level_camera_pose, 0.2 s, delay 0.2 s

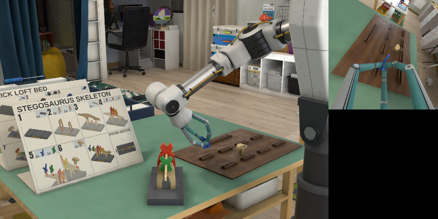R 147 535 1461, 58 71 40, 57 0 -82, 1, tips 0 -7 198, 4 5 198, -3 5 198. Base. Camera 1377, 0 27 96, 100 1 0
R537634615558571540557500418001t500500500i500500500m500500500 B500500500

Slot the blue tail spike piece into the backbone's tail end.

R537629606569571518526499403061t500537482i465470475m534469475
